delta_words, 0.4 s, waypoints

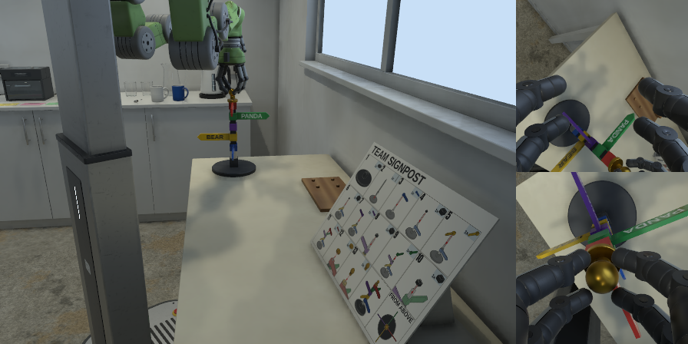R -92 232 1490, 0 100 0, 94 0 -34, 16, tips 18 -16 147, 18 16 147, -18 15 146, -18 -16 147. L -91 129 1732, 57 81 -15, 67 -56 -48, 55, tips 18 36 146, 18 -36 146, -18 -36 147, -18 36 146. Base. Camera 538, 0 34 94, 100 0 0

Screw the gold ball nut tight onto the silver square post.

R down 1 ccw 16 close 1t500501500i500501500m500500500r500500500 L right 0 open 1t500500500i500500500m500500500r500500500 B500500500
